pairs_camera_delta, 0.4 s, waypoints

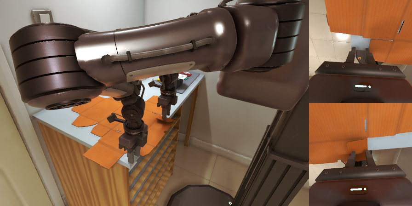R 56 59 846, -2 85 53, 47 -46 75, 30. L -76 198 642, -5 87 49, 47 -41 78, 30. Base. Camera 513, 4 -86 -51

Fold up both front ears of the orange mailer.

R: position x=+2 y=+2 z=+5 rotation rx=-0.1 ry=-0.1 rz=+0.1 grip=-1 | L: position x=+1 y=+1 z=+1 rotation rx=+0.0 ry=+0.1 rz=-0.1 grip=+1 | base forward=+0 left=+0 turn_left=+0.0
